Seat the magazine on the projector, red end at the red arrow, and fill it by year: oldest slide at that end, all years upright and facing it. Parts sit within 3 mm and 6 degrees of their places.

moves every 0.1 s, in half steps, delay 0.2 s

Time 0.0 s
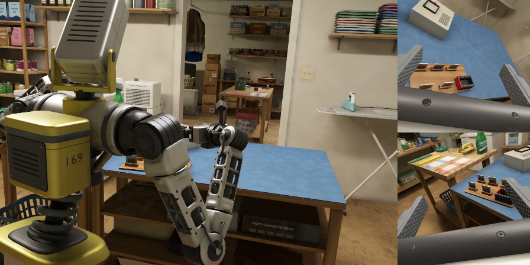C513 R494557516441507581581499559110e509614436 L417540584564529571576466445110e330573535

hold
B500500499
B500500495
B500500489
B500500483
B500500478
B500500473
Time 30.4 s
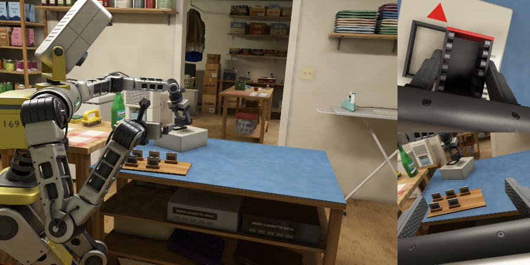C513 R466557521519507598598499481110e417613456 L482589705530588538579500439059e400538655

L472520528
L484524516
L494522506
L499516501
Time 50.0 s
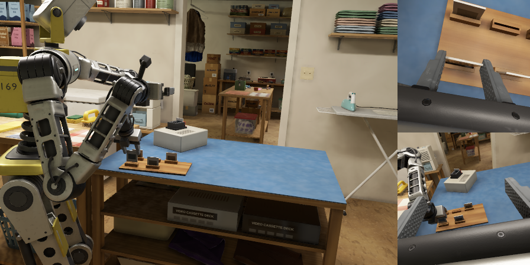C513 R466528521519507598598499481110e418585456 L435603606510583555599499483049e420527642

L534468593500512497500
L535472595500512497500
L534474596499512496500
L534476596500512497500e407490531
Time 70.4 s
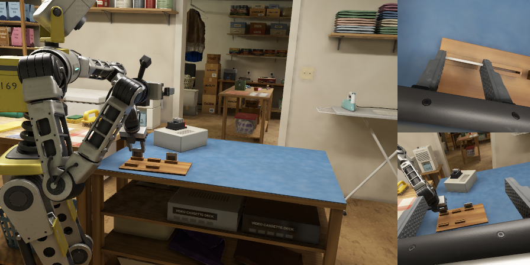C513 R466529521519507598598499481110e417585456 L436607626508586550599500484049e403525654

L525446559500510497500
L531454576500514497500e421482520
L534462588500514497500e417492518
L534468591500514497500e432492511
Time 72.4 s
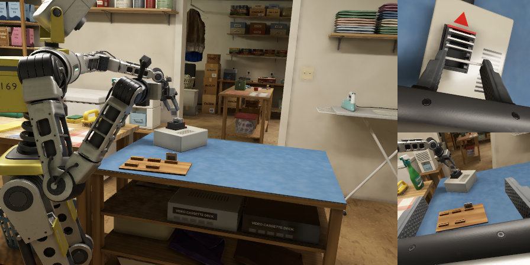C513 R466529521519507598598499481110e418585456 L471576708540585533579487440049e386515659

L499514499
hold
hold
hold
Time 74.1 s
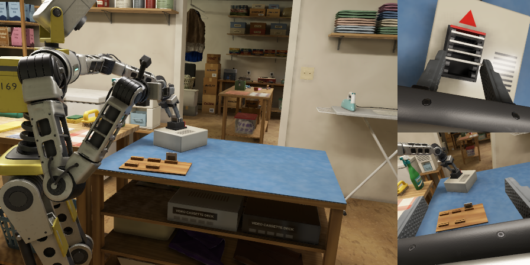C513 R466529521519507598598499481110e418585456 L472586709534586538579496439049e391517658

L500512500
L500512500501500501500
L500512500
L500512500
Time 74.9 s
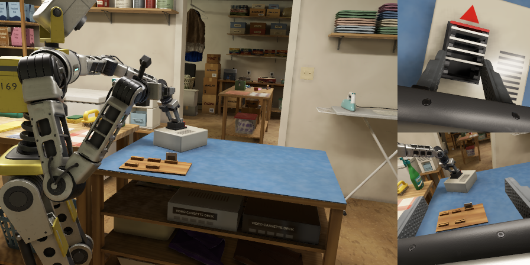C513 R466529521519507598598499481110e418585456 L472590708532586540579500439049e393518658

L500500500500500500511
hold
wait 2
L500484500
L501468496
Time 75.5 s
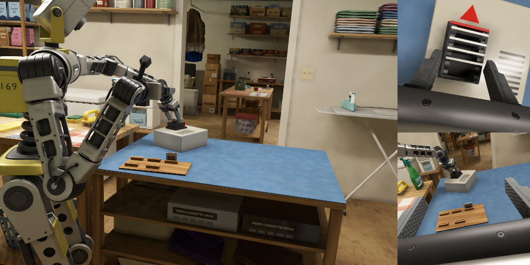C513 R466529521519507598598499481110e418585456 L472590708532586540579500439060e393518658

L501460473499496501500
L503466446499492501500
L506484421499488501500e487482501
L504504405499484501500e500486500
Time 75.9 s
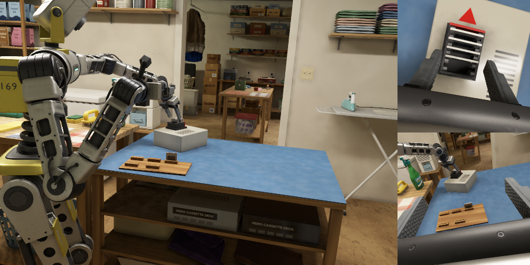C513 R466529521519507598598499481110e418585456 L472582703530586540581500441060e390515658

L506516398499482501500
L506522398499482501500
L506522398497484500500
L506522398496484501500
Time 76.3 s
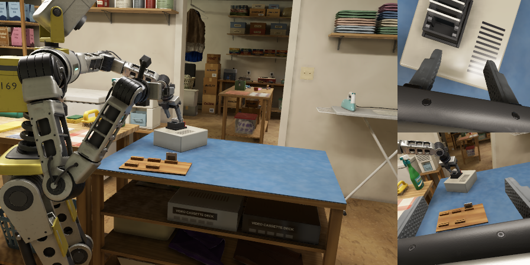C513 R466529521519507598598499481110e417585456 L473584684525587543587500450060e392513658

L506520398496484501500e541496487
L506522398499484501500
L504520400499482501500
L506520398497482500500
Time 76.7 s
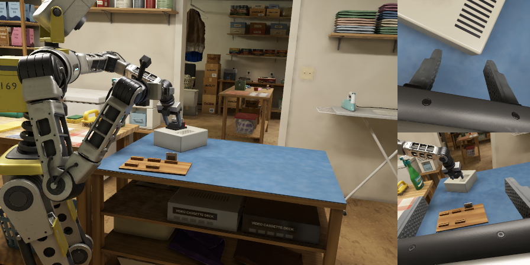C513 R466529521519507598598499481110e418585456 L474589659518588545593500462060e400513655

L506522398497484500500
L507522400497484500503e562506466
L506524404496484501500
L504528411499484501500
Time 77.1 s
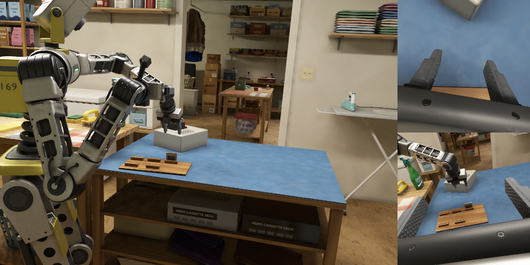C513 R466529521519507598598499481110e418585456 L474593640513588545596500473060e413515649

L503532426499488501500
L503534446497492500500
L501530467499494499500
L500524483
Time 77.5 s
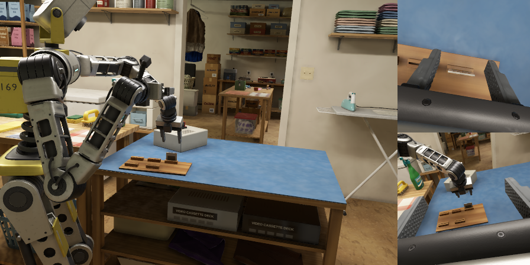C513 R466529521519507598598499481110e418585456 L475599622508589545598500482063e423520641

L500512494
L500504500
hold
hold
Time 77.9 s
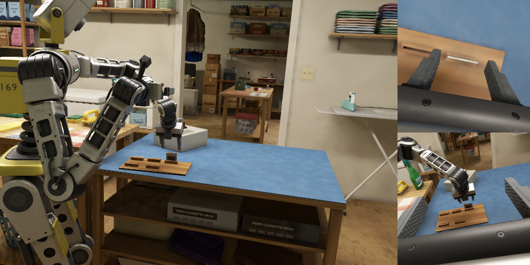C513 R466529521519507598598499481110e418585456 L475604619508589545599499484063e425522639

L501510501
L503520503
L501530501
L500534500499502501500
L500528500
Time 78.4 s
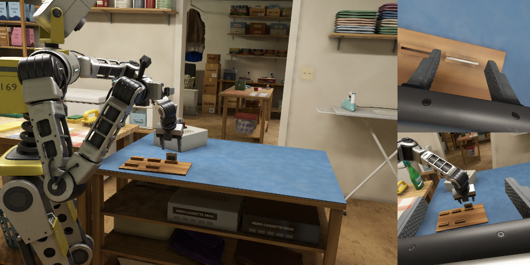C513 R466529521519507598598499481110e418585456 L475606619508589545599499484063e425524638

L500518500
L500508500
hold
hold
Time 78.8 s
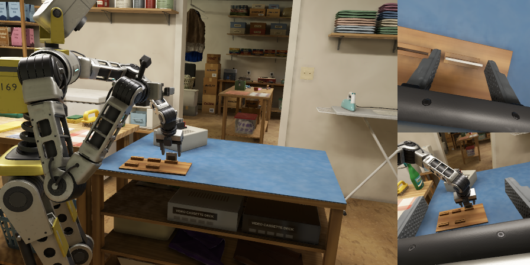C513 R466529521519507598598499481110e418585456 L475612619507589545599500484063e426526638

L500500500500500500484
hold
hold
hold
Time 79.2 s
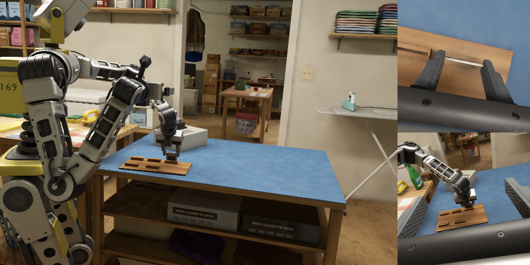C513 R466529521519507598598499481110e418585456 L475612619507589545599500484049e426526638

hold
L500500500500500500497
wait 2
L500482500
L500464503e496476507
L499448524500504497500e480460523
L496440549500508497500e459462538
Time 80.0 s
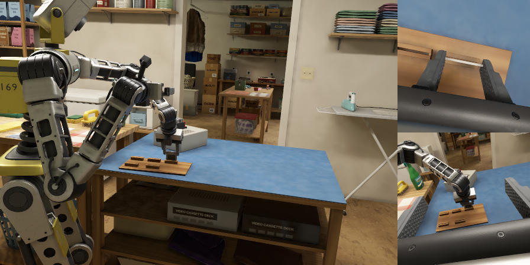C513 R466528521519507598598499481110e418585456 L475608619507589545599500484049e425524638

Re500500500 L493444575500512497500e440466548
L493454592500514497500e428470549
L491462599499516496500e426480545
L493462600499516496500
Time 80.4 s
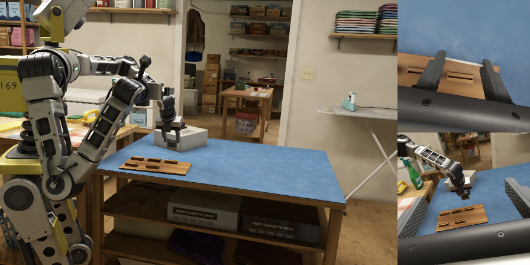C513 R466529521519507598598499481110e418585456 L474596634513589544597498476049e414516648

L491464602499516496500
L491466602499516496500
L493466600500516497500
L493464600500516497500
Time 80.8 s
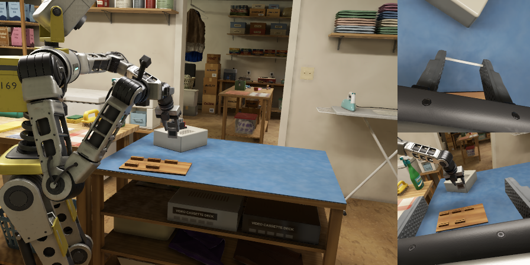C513 R466529521519507598598499481110e417585456 L473589656521589540593494464049e397514656

L490464600499518496500
L490464600499518496500
L490466600499516496500
L491466599499516496500
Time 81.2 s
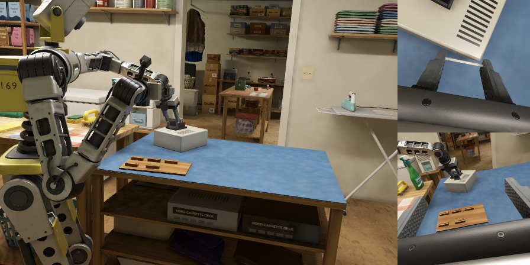C513 R466529521519507598598499481110e417585456 L471581678528589536588491453049e386513659

L491472596499516496500
L493480592500516497500e503494497
L494500574500514497500
L497514554500510497500
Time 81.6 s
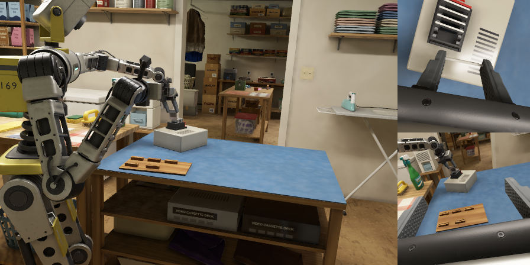C513 R466529521519507598598499481110e417585456 L470575699535589530581488443049e384513660

L496526530
L500526508
L500516500
hold
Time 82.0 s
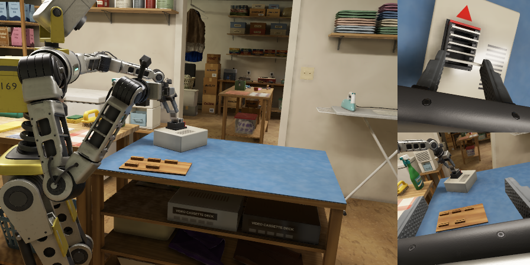C513 R466529521519507598598499481110e418585456 L470579707537588529578486439049e386515659

hold
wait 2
L500504500500502500500
L500510500
L499512501
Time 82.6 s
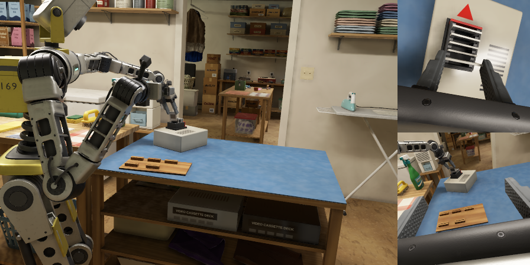C513 R466529521519507598598499481110e418585456 L470580707537588529578487439049e386515659

L499510501
L500510500501500501500
L501512499501500504500
L501512499504500507500
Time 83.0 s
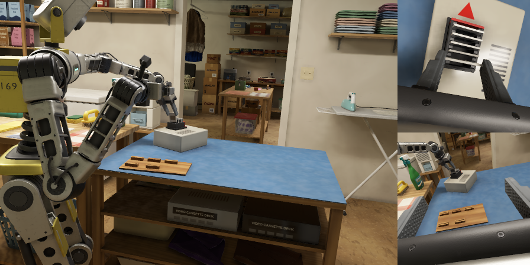C513 R466529521519507598598499481110e418585456 L469582707538588529578487439049e387516659

L501510499507500507500
L501508499507500507500
L501508499504500507500
L503510497506500508500
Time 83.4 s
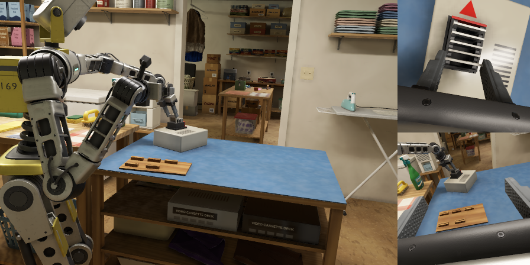C513 R466529521519507598598499481110e418585456 L470585707534589532578493438049e389516659

L503512497504500507500
L501512499503500503500
L500512500501500501500
L500512500
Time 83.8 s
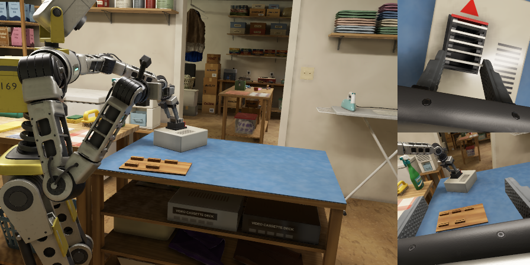C513 R466529521519507598598499481110e418585456 L470587706529589535579499438049e392516658

L500512500
L500510500501500501500
hold
hold
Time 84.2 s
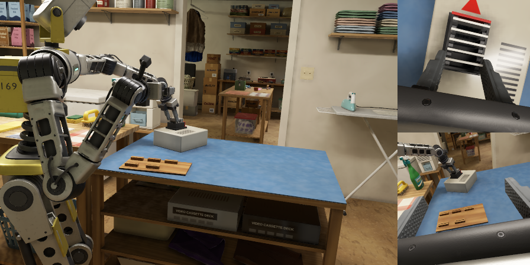C513 R466529521519507598598499481110e418585456 L470589706529589535579499438049e393517658

L500500500500500500511
hold
hold
hold
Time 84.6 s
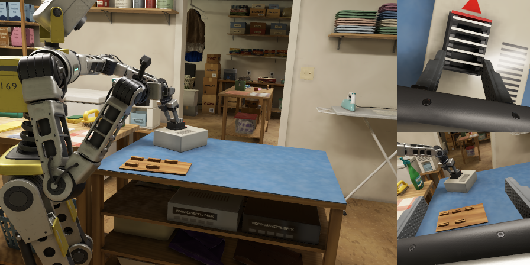C513 R466529521519507598598499481110e418585456 L470590706528589536579500438060e393517658

hold
hold
hold
hold
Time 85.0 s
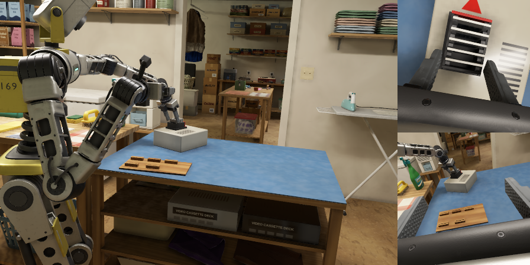C513 R466529521519507598598499481110e418585456 L470590706528589536579500438060e393517658

L500486500
L500470500500500500506
L497448497
L496432493501500499522
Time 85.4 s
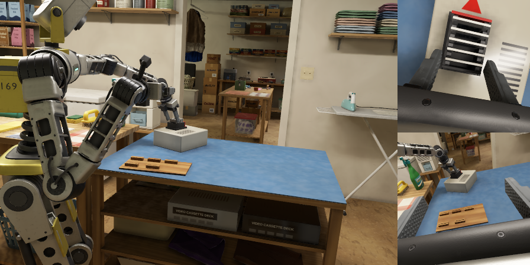C513 R466529521519507598598499481110e418585456 L470588706528589536579500438060e392516658

L490424487504500496500e460474506
L486424483508500494516e456478507
L486434483508500494500
L487448484506500494507
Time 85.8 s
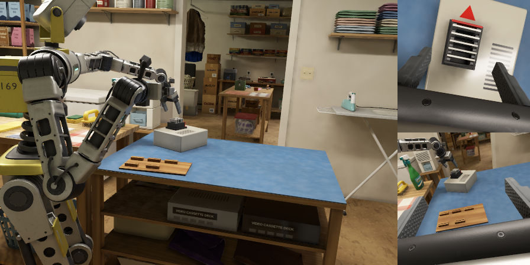C513 R466529521519507598598499481110e418585456 L469573704530587538579500438101e384512659

L492464489504500496500
L494476492
L499488496501498499500
L499498499
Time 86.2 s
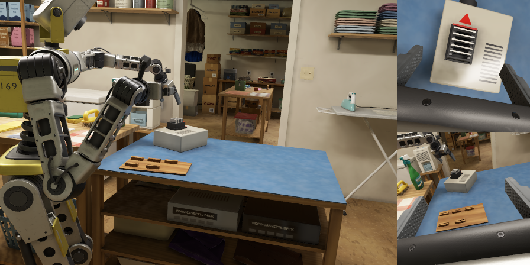C513 R466529521519507598598499481110e418585456 L466563701533584542578500438110e378511660

hold
hold
hold
hold
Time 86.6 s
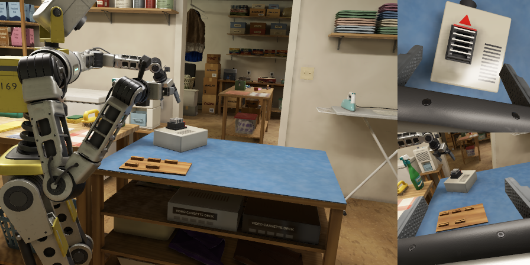C513 R466529521519507598598499481110e418585456 L466562701533584543579500439110e377511660

hold
hold
hold
hold
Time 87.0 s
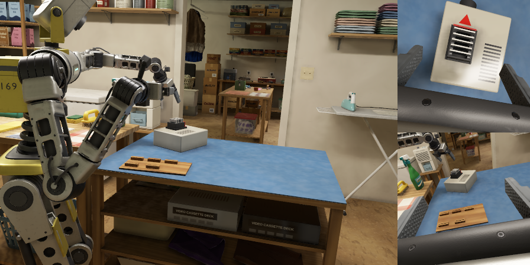C513 R466529521519507598598499481110e418585456 L466562701533584543579500439110e378511660

hold
hold
hold
hold
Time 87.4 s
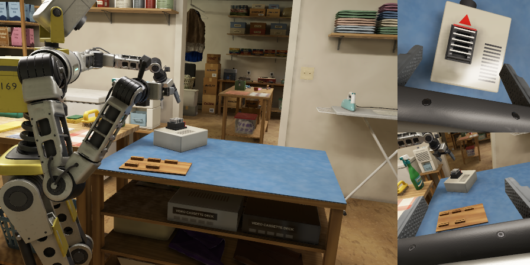C513 R466529521519507598598499481110e418585456 L466562701533584543579500439110e378511660

done
